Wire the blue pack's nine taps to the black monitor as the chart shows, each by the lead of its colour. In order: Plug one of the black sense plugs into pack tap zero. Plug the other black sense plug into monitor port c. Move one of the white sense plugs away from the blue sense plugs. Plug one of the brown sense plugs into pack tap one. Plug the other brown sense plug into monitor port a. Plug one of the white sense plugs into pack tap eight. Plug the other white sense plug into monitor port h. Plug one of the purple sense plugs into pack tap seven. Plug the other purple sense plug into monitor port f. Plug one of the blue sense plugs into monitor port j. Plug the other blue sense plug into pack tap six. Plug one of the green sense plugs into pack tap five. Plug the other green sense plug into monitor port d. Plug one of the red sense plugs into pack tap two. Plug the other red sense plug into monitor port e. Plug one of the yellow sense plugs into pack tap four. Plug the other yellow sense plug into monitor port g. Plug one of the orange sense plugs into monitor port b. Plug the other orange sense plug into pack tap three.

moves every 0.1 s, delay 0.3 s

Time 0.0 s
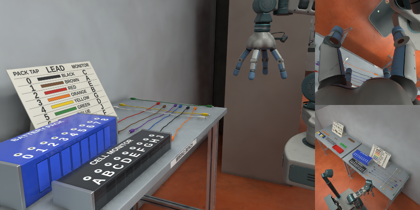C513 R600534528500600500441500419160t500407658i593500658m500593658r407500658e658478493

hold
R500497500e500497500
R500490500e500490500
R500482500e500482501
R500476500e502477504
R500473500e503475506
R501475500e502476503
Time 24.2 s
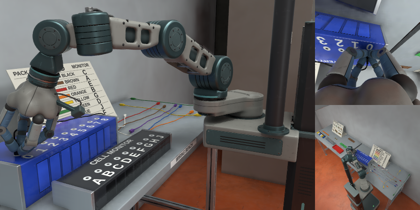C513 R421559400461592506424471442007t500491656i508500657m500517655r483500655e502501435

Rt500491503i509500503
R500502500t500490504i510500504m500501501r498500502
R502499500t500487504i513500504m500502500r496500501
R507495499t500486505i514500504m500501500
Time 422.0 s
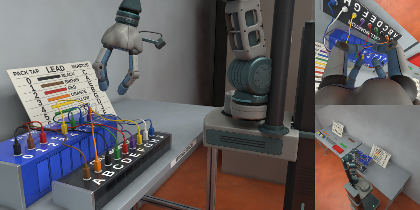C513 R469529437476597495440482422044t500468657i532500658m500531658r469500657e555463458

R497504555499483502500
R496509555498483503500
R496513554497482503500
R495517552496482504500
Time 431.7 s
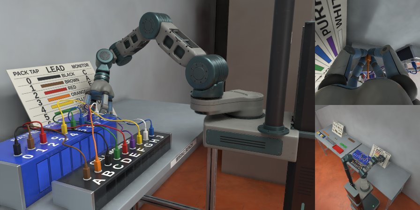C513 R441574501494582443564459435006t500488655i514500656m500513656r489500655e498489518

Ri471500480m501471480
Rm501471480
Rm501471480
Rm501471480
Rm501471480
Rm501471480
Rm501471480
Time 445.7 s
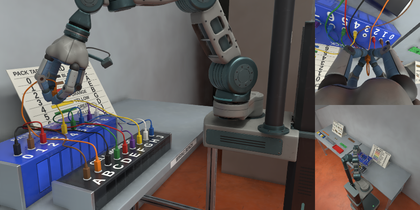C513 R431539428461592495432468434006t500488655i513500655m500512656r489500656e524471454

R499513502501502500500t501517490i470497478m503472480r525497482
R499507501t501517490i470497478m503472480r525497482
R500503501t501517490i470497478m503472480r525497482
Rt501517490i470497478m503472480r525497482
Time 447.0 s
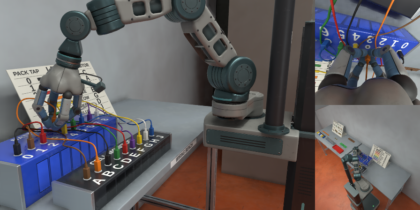C513 R429554429471596503421478443005t500488655i513500655m500512656r489500655e514478450

R499506500500500496500t501517490i470497478m503472480r526497482
R501505500t501517490i470497478m503472480r526497482
R501504500t500518489i473500481r528500480
R500504501
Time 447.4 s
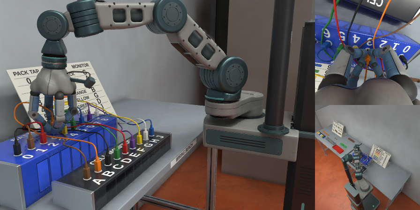C513 R429557429489599504418493443005t500488655i513500655m500512656r489500655e503486451

R500504500
R500504500
R500504500
R500504500
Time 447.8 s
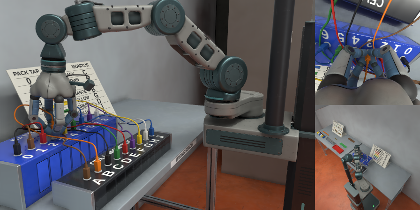C513 R429559429490599504418494443005t500488655i513500655m500512656r489500655e503486451

R500504500
R500500500
hold
hold
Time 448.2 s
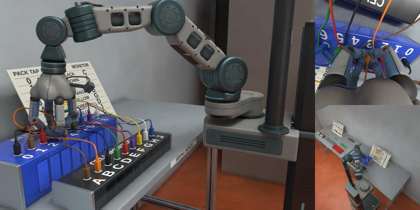C513 R429560429490599504418493443005t500488655i513500655m500512656r489500655e503487451

hold
hold
hold
hold
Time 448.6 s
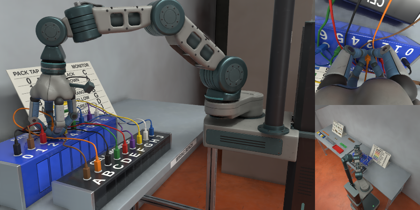C513 R429560429490599504418494443005t500488655i513500655m500512656r489500655e503487451

R500501500
R500502500
R501503500
R501504500
R500506500
R500507500
R500508500
R500509500
R499501500500500500500
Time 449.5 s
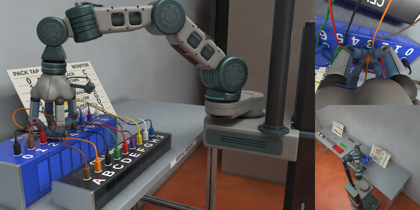C513 R429560429489599503418493443005t500488655i513500655m500512655r489500655e503486451

R500501500
hold
R500501500
hold
hold
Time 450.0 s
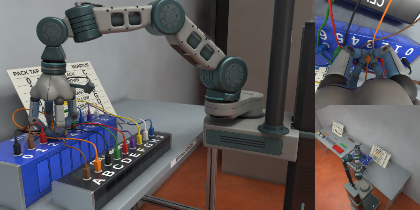C513 R429560429489599503418493443005t500488655i513500655m500512656r489500655e503486451

hold
R500501500500500499500t500515491i476500485m500475483r524500483
Rt500506497i488500494m500488493r511500493
Rt500496501i501500501m500502500r497500500
Rt500494503i506500503m500507502r493500502
R500499500t500493503i506500503m500507502r492500502
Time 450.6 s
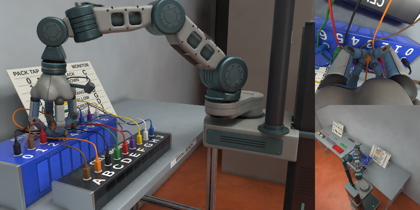C513 R429560429490599503418493443005t500488655i513500655m500512656r489500655e503486451

R500498500t500493503i507500503m500506502r493500502
R501496500t500494502i506500502m500503501r497500501
R501495500m500501500
R500496500t500499500i501500500m500499500r501500500
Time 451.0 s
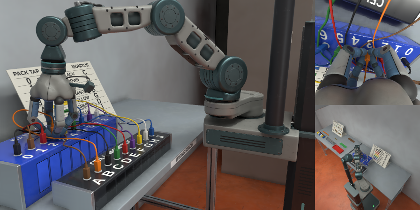C513 R429560429490599503418494443014t500484657i516500656m500517657r483500657e503486451

Rt500502499i499500500
Ri498500499
Rt500503500i498500500m500499500r502500500
Rt500506500i494500500m500495500r505500500
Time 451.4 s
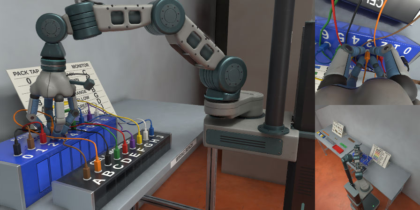C513 R429558429490599503418494443022t500478658i521500658m500520658r480500658e503486451

Rr505500500
Rt500506500i494500500m500495500r506500500
Rt500506500i494500500m500494500r506500500
Rt500501499i494500499m500499499r501500499
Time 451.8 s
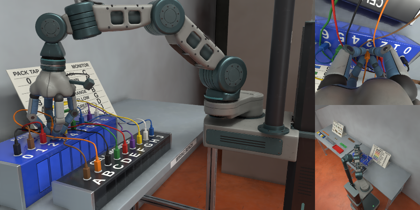C513 R429558429490599503418494443014t500483658i517500658m500517658r483500658e503486451

Rt500508496i490500495m500490495r510500495
R500500500t500517491i476500486m500476486r524500486
Rt500519490i473500483m500473484r528500484
hold
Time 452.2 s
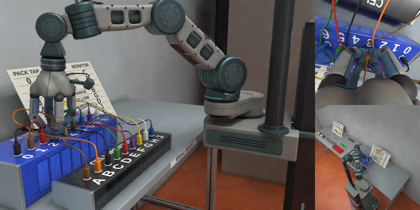C513 R429558429490599503418494443009t500486658i513500659m500515658r485500659e503486451

hold
hold
hold
hold
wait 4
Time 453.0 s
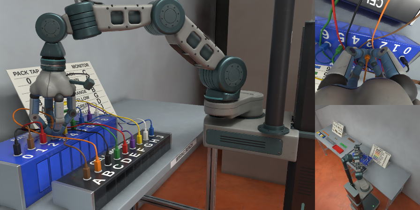C513 R429558429490599503418494443006t500488658i512500658m500513658r487500658e503486451

hold
R499501500499500498500
R499502500498500496500
R499503501498500495500
R499504500498500495500t500520488i471500481m500471481r529500481
R499505500498500495500t500522487i468500478m500468479r532500478
R500506500499500495500t500524485i466500475m500466476r535500475
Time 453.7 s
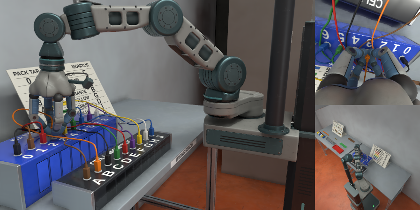C513 R429558429493600502418495443006t500488658i512500658m500513658r487500658e501487452

R500507500
R500508500
R501509500r534500475
R501511500
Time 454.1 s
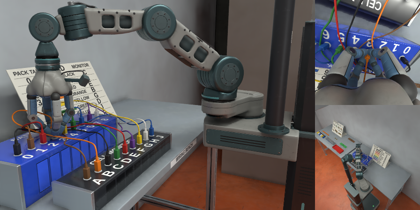C513 R429558429499600500418499443005t500488658i512500658m500512658r487500658e497491454

R501511500
R499500500
R500500500500500499500
hold
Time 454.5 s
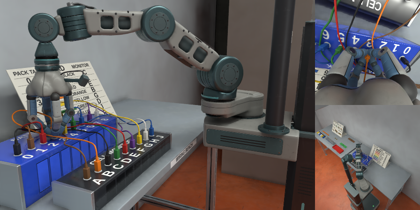C513 R429559429499600500418499443005t500488658i512500658m500512658r488500658e496491454

hold
hold
hold
hold
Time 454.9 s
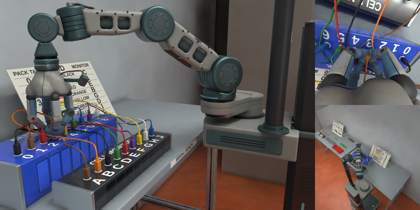C513 R429559429500600500418500443005t500488658i512500658m500512658r488500658e496491455

R501504500500500501500
R502507500500500503500
R502508500501500504500
R502509500501500503500
R501507500
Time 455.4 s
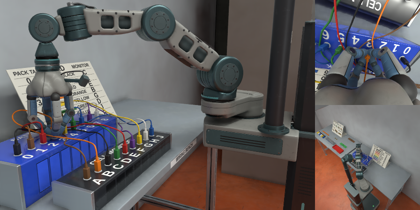C513 R429559429498600499418498443005t500488658i512500658m500512658r488500658e497490454

R501507500
R500508500
R500509500
R500510500
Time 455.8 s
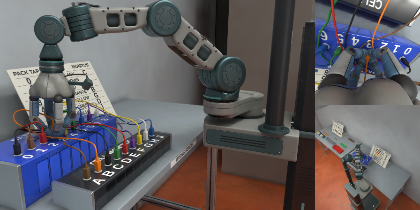C513 R429560429494600500418495443005t500488658i512500658m500512658r488500658e500487453

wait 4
R499502500500500500500t500523486i467500477m500467477r533500477
R500506500t500513491i479500486m500479486r521500486
R500509500501500500500t500498498i499500496m500498496r502500496
R500510500t500490500i510500500m500509500r491500500
Rt500489500i512500500m500511500r490500500
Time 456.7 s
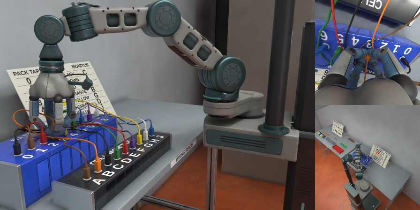C513 R429560429494600500418495443005t500488658i512500658m500512658r488500658e500487453

Rt500488502i513500502m500511501r489500501
Rt500488503i514500503m500510502r489500502
Rt500488504i513500504m500509502r490500502
Rt500492503i507500503m500503501r497500501
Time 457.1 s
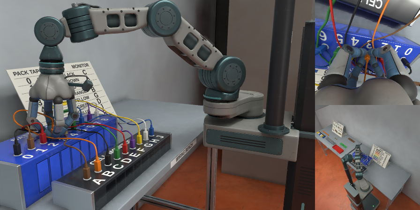C513 R429560429494600500418495444014t500484654i515500654m500518656r483500656e500487453

R501506501t500499501i498500500m500494498r506500498
R501504500t500504499i490500497m500486495r514500495
R501500500
R501494500i493500497m500492496r508500496
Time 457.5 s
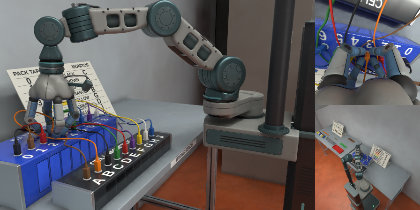C513 R429560429494600500418495444024t500481655i519500655m500524657r477500656e500488453

R501484500501500503500t500498501i501500500m500501500r499500500
R502475501501500506500t500492503i508500503m500509503r492500503
R505469500501499509500t500490503i512500503m500513504r488500504
R509467499502500510500t500489503i514500504m500514504r486500504
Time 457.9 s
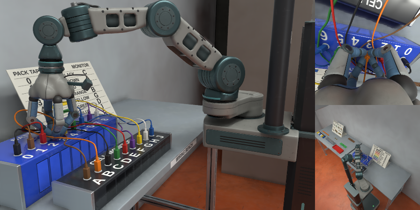C513 R429559429494600501418496444010t500484654i514500654m500513653r486500653e500487453

R516465497503500512500t500493501i510500502
R523464496503500513500
R530464495503500513500
R532465495503501513500
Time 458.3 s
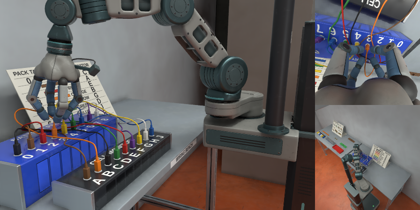C513 R431546429481598502419485443033t500473657i526500657m500526657r474500657e509480452

R531466496503501513500e550484496
R528470496503500511500
R522478496503500508500
R512487498502501505500
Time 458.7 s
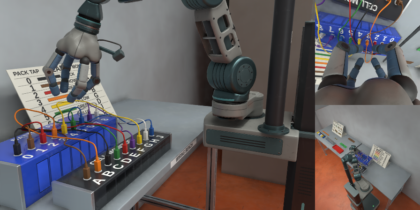C513 R443530426462592506423472443039t500471657i529500658m500529658r471500658e530469451

R505495499
hold
hold
hold
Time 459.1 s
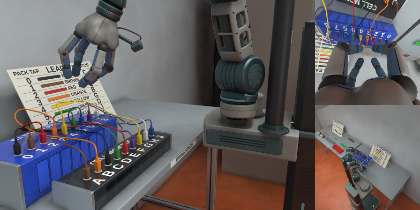C513 R450522425452587508427465442039t500471657i530500658m500529658r471500658e543465451

hold
hold
hold
hold
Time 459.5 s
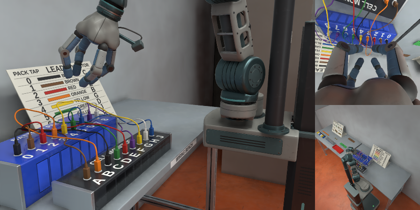C513 R451522425452587508426465442039t500471657i530500658m500529658r471500658e544465451

hold
hold
hold
hold
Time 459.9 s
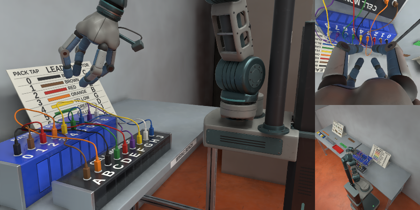C513 R451522425452587508426465442039t500471657i530500658m500529658r471500658e544465451

hold
hold
hold
hold
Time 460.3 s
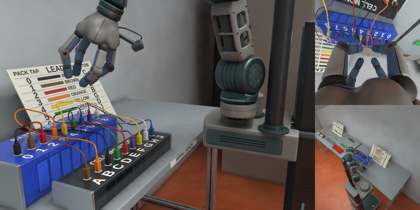C513 R451522425452587508426465442039t500471657i530500658m500529658r471500658e544465451

done
